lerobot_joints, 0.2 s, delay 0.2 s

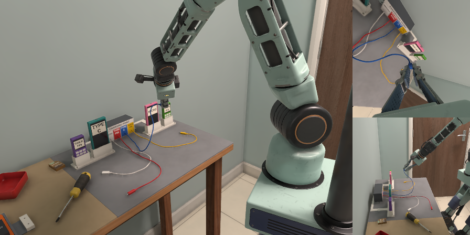R joints -35 20 -44 122 -56 23 4, 529 -184 182, 40 -56 -72, 49 -54 69, 11. Torso joints 325. Camera -30 670 574, 47 -78 -41, -87 -49 -4
{"j1.pos": -34.5, "j2.pos": 19.8, "j3.pos": -43.9, "j4.pos": 122.4, "j5.pos": -56.0, "j6.pos": 23.0, "j7.pos": 4.5, "grip.pos": 8, "t1.pos": 324.5}

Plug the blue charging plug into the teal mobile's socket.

{"j1.pos": -39.2, "j2.pos": 22.1, "j3.pos": -49.7, "j4.pos": 116.0, "j5.pos": -50.6, "j6.pos": 10.8, "j7.pos": 30.9, "grip.pos": 0, "t1.pos": 324.5}
